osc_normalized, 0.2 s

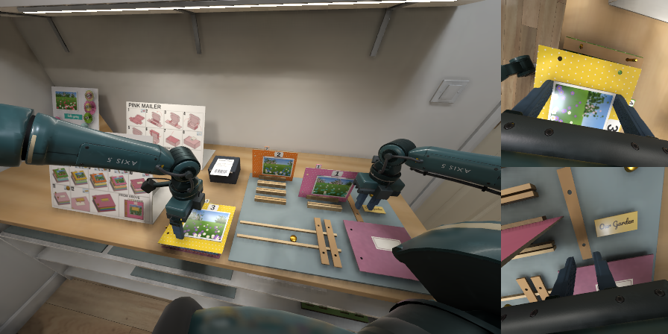R 326 -513 70, -1 0 -100, -46 -89 1, 28. L 454 40 91, 9 15 -99, 87 -49 0, 94. Base. Camera 111 -30 511, 75 -27 -61, -34 -94 0

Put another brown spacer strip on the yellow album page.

[-0.006, -0.014, -0.041, -0.002, -0.007, 0.013, 0.49, 0.000, 0.000, 0.000, 0.000, 0.000, 0.000, -0.53, 0.000, 0.000, 0.000]
